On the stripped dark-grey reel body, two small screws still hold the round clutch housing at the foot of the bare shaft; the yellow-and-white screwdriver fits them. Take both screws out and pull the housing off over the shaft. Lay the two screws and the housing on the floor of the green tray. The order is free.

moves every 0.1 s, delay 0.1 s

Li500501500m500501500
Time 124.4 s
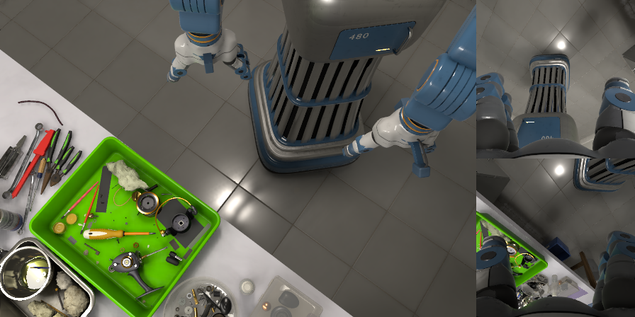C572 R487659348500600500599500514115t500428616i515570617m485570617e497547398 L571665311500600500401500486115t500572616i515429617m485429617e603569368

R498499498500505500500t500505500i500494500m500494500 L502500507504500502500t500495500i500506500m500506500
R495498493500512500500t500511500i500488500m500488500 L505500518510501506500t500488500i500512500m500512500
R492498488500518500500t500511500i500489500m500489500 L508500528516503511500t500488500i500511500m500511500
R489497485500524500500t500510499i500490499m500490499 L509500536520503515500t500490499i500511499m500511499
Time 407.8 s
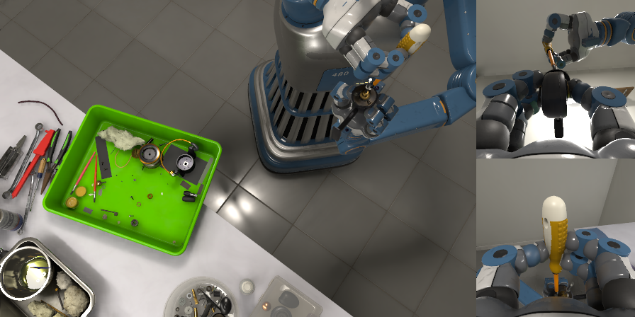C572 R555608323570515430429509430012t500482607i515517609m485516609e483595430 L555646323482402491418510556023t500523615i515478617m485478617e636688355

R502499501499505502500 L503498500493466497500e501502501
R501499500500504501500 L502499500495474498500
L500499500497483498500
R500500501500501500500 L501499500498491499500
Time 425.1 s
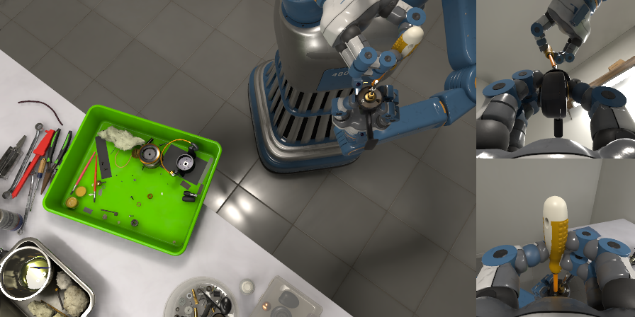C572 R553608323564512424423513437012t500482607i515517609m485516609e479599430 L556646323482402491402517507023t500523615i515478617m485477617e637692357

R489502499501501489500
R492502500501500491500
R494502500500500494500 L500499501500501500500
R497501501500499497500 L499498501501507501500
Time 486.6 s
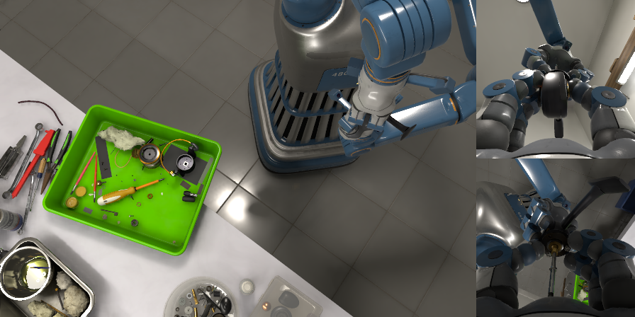C572 R556637322521597513464520409024t500476609i516522610m485521610e522585389 L558648324481402492423520440022t500523615i515478617m485478617e637675352

Rt500506496i500496498m500497498
Ri499495498
hold
hold
Rm501497498
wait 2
Rt500503498i500497499m501498499
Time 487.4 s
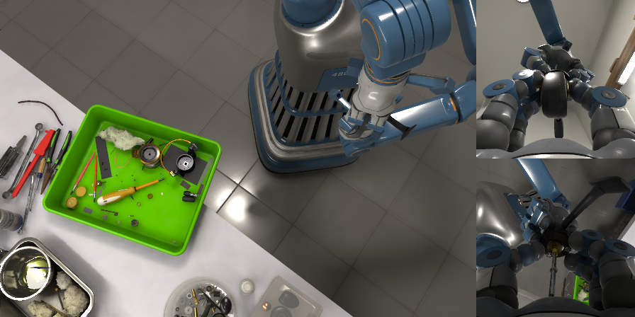C572 R556637322521597513464520409024t500476608i516523609m484521609e522585389 L558648324481402492423520440022t500523615i515478617m485478617e637675352

Rt500501500i500499500m500500501
R500500500t500499500i500501500m500501500
R500499500501500499500
R500498499502499499500 Lt500484491i493512494
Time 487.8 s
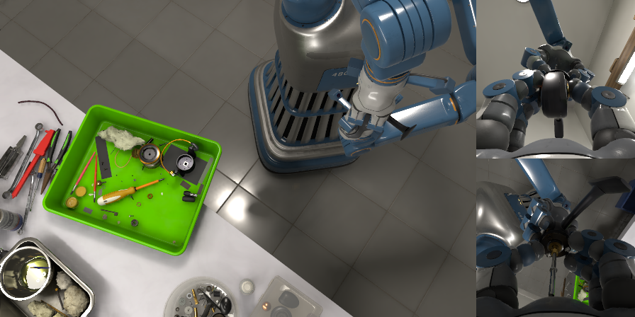C572 R556637322521597513464520409024t500476608i516523609m484522609e522585389 L558648324481402492423520440022t500523615i515478617m485478617e637675352

R500499499503499499500
hold
Rm500501500
R500500501
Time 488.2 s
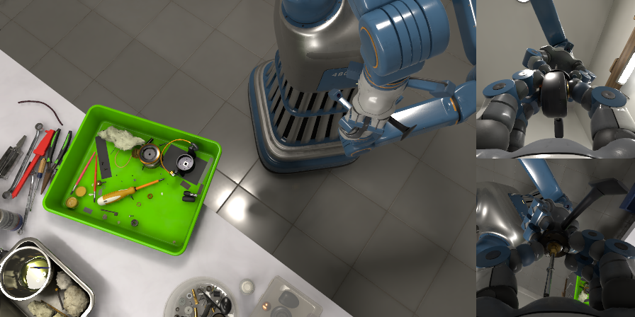C572 R556636321522596516465523409025t500475608i516524609m484522609e522586387 L558648324481402492423520440022t500523615i515478617m485478617e637674352

R501501501
hold
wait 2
Rt500505500i500495500m501496500
hold
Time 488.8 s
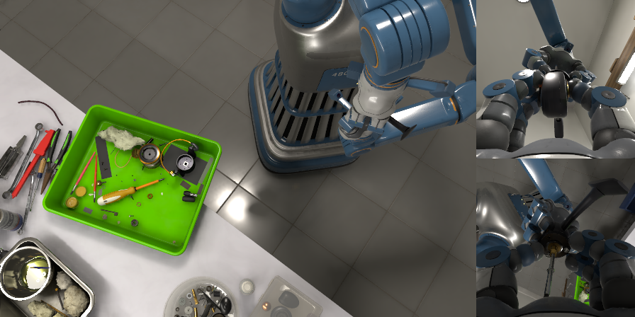C572 R556637321522596516465523409025t500475608i516524609m484523609e522585387 L558648324481402492423520440022t500523615i515478617m485478617e637675352

Rt500505500m501496500
Rt500501499i500500499m500499500
Rt500503497i499499498m500498498
Rt500505496i499497497m501496497
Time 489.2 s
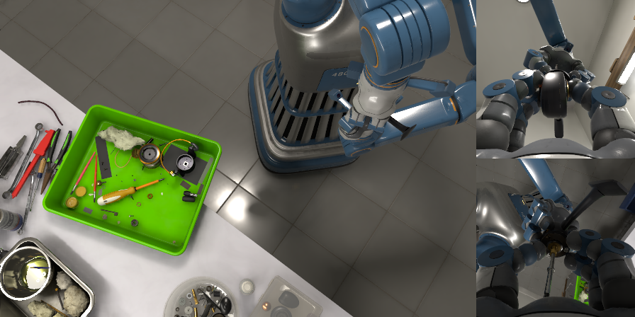C572 R556636321522596516465523409021t500477609i516521609m484522610e522585387 L558648324481402492423520440022t500523615i515478617m485478617e637675352

hold
Rt500506496i499496498
Rm501495498
hold
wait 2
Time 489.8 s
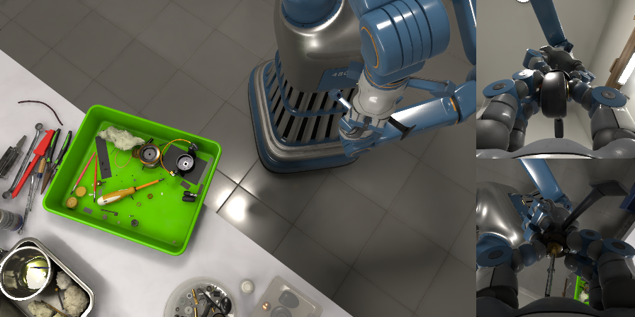C572 R556637321522596516465523409022t500477608i516521609m484522609e522585387 L558648324481402492423520440022t500523615i515478617m485478617e637675352

hold
R499499500
hold
R499498500t500505497i499497499
R500497501t500504498i499498499m501496498
R500497501
R499497500
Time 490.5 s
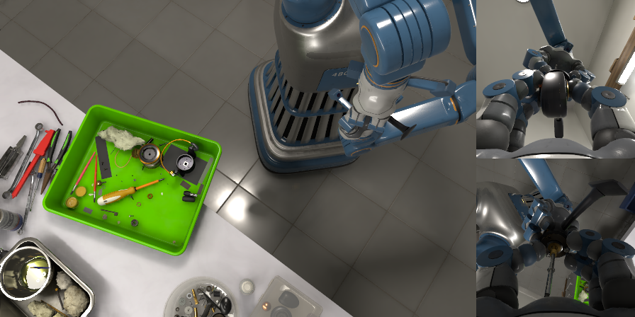C572 R556636321522596516465523409022t500477608i516521609m484522610e522585387 L558648324481402492423520440023t500523615i515478617m485478617e637674352

R499497500
hold
R500498500
hold
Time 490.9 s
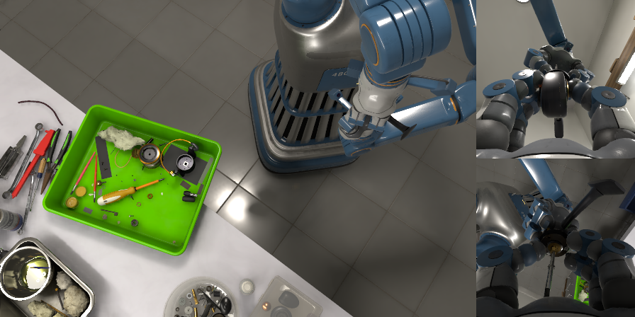C572 R556635321522596516465523409022t500477608i516521609m484522610e522585387 L558648324481402492423520440023t500523615i515478617m485478617e637674352

hold
R499498501t500506497i499497499m501495498
Rt500506496m501495497
hold
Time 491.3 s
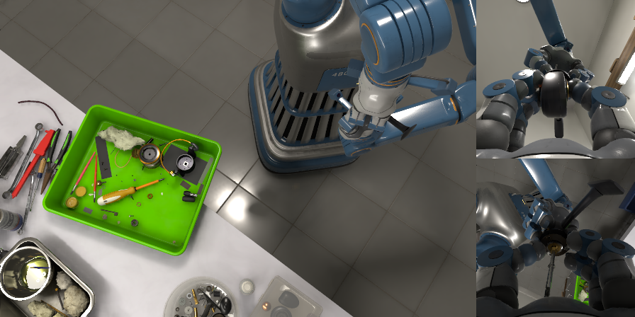C572 R556635321522596516465523409021t500477608i516521609m484522610e522586387 L558647324481402492423520440023t500523615i515478617m485478617e637674352

R500498500t500506496i499496498m501494496
hold
hold
hold
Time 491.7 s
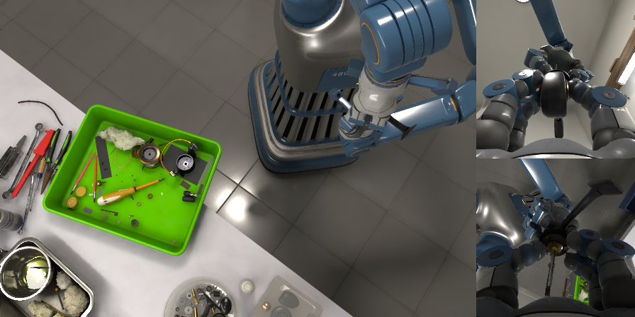C572 R556634321522596516465523409021t500477608i516521609m484522610e522586387 L558648324481402492423520440023t500523615i515478617m485478617e637674352

R500499501t500505497i499498499m502495497
hold
hold
R500500501i498498499
R500501501
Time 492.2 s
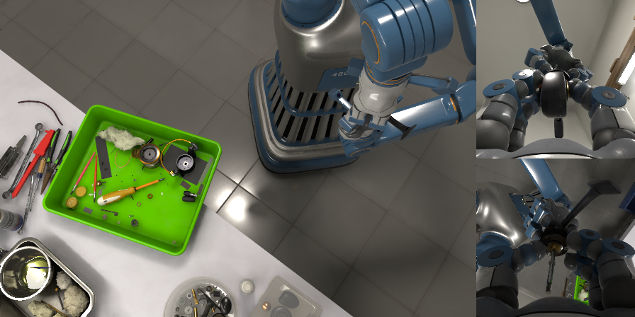C572 R556634321522596516465523409021t500477608i516521609m484522610e522585387 L558648324481402492423520440023t500523615i515478617m485478617e637674352

R500502500
R500502500
hold
Rt500504498i499498499m501496498
